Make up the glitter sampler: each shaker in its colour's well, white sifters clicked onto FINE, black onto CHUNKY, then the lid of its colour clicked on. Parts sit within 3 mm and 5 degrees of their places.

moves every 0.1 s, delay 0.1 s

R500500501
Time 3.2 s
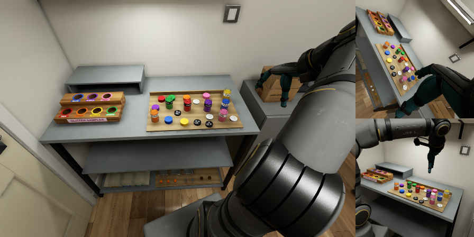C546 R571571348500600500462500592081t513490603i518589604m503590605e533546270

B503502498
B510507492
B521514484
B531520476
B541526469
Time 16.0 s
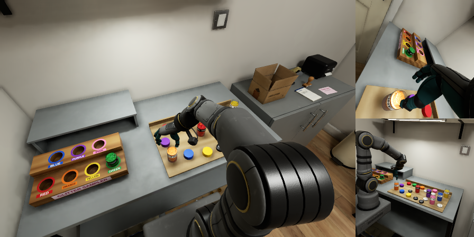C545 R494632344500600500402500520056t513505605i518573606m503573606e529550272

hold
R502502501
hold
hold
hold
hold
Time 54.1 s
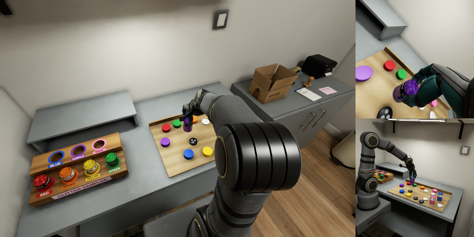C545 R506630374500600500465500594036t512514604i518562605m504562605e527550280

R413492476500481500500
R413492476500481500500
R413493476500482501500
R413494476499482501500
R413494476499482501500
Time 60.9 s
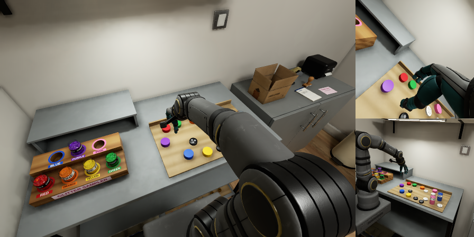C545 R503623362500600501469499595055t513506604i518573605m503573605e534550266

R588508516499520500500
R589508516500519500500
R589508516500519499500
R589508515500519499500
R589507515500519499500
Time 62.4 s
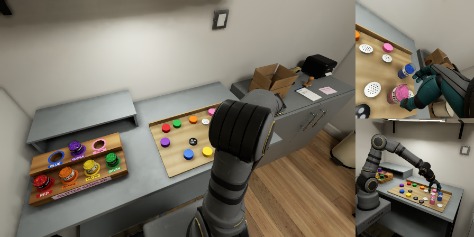C545 R579631375500600500526500597055t513506604i518573605m503573605e528551296

R500500501
hold
R500505501
R499516501
R499525501
R499529500
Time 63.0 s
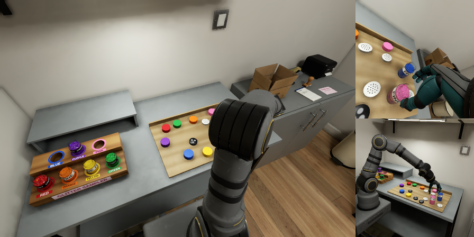C545 R579634375500600500526500597055t513506604i518573605m503573605e528552298

R500526500
R500521500
R500513500t500506500i500495500m500494500
Rt500512500i500489500m500489500
Rt500512500i500488500m500488500
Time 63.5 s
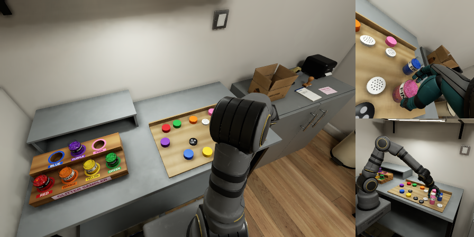C545 R579641375500600500526500597046t513510605i518569606m503568605e529554301

Rt500511500i500488500m500488500
R500500501t500499500i499498500m500498500
Rt500506499i499497499m500499499
R497495500500499500500t501514497i499494498m500498498
R490485499500498500500t501518496i500491498m500496498
R475477497500495500500
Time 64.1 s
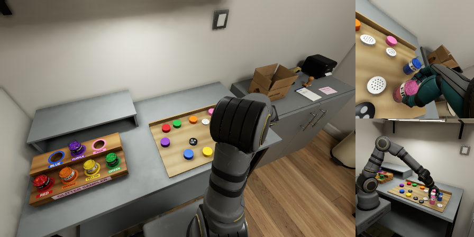C545 R579641375500600500525500597037t513515604i518563605m503564605e529553300

R455476494500490500500t501517497i500488498m501493499
R436479491500485500500t500511498i499492499m501494499
R422484489500481500500t500512498i499491499
R415487488499479500500t501514497i499491498
R412489488499478500500t501516497i499489498m500493498
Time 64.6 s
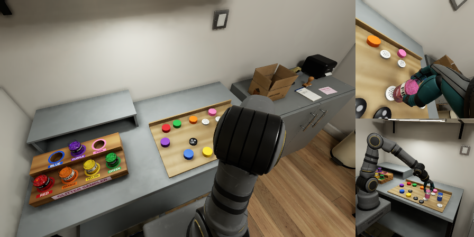C545 R560634372500600501511499599036t513515604i518563606m503564605e530548283

R411490488500478500500t501517497
R411491488500477500500
R411491487500478500500
R411491487500478500500
R411492487500478500500
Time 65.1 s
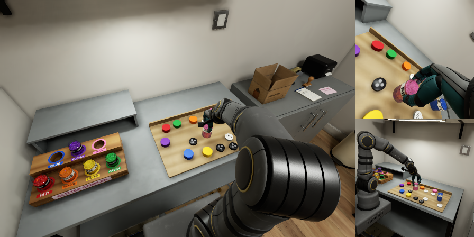C545 R527630368501600500482500598036t513515604i518563605m503563605e533548273

R411492487500477501500
R410492487499477501500
R410492487499478501500
R410492487499478501500
R410492487500478500500
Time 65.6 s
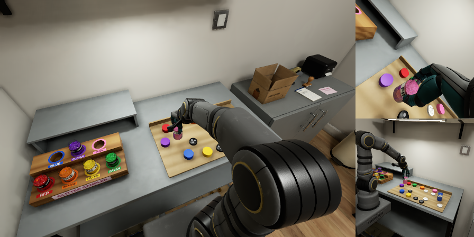C545 R494627363501600500455500590036t513515605i518563605m503563605e530548274

R410492487500478501500
R410492487500478501500
R410492487500478501500
R411492487500477501500
R411493487500477501500
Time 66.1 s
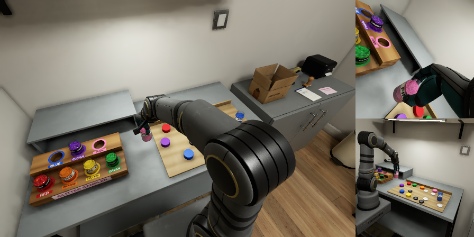C545 R461624358501600500432500574036t513515605i518563605m503563605e521548282

R412493487500478501500
R415494488500479501500
R421495489500481501500
R434499491500483501500
R450506493500487501500
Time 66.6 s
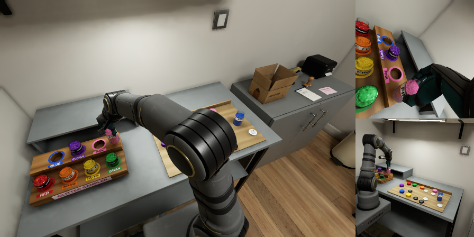C545 R429624353501600500415500553036t513515605i518563605m503563605e506556291

R467510496500491501500
R482509498
hold
hold
Rt499512498i500493499m501495499
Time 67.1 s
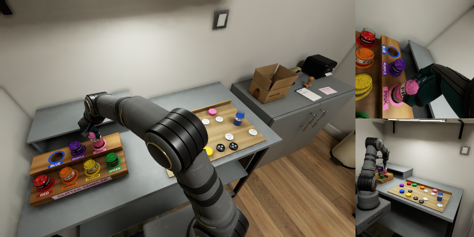C545 R418627352500600500410500545036t513515605i518563605m503563605e501559294

hold
hold
R501501500m500495499
R502503500
R502508500
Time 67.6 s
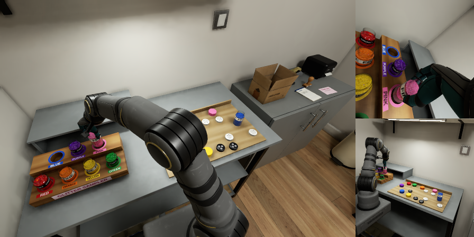C545 R418627352500600500410500545036t511515604i518563605m503564605e501559294

R502512500
R501515500t502512498
R501515500
R501513500
R501511501
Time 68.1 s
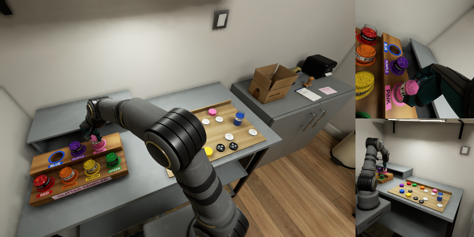C545 R419632352500600500410500545036t512515605i518563605m503564605e500559295

hold
hold
hold
hold
hold
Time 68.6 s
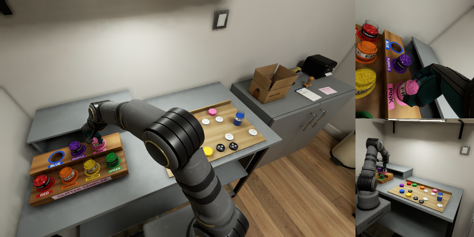C545 R419634352500600500410500545036t512515605i518563605m503563605e500560296

Rt500506499i500496499m500497499
Rt499500500i500499500m500499500
Rt500499500i500501500m500501500
Rt500499500i500502500m500502500
Rt500499500i500503500m500503500
Rt500498500i500503500m500503500
Rt500496500i500504500m500504500
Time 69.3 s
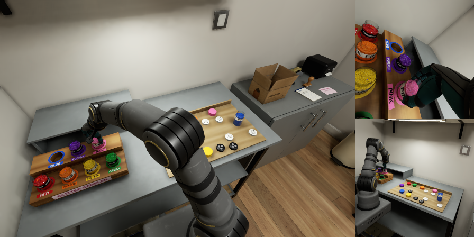C545 R419634352500600500410500545042t512512605i518566605m503566606e500560296

Rt501497500
hold
Ri499501500
R501491500t500496500i499504500m500504500
R501476500500502500500
R508458502500505500500
R519444506500510500500
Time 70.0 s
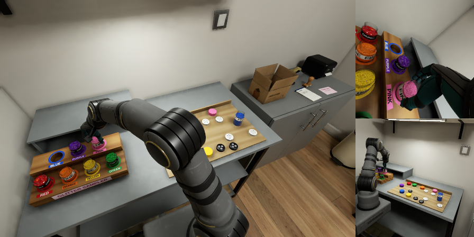C545 R419629352500600500411500546054t513506605i517572605m503573606e501559294

R537444511500514500500
R557456517500517500500
R572473521500519499500
R582487523500520499500
R586497524500520499500
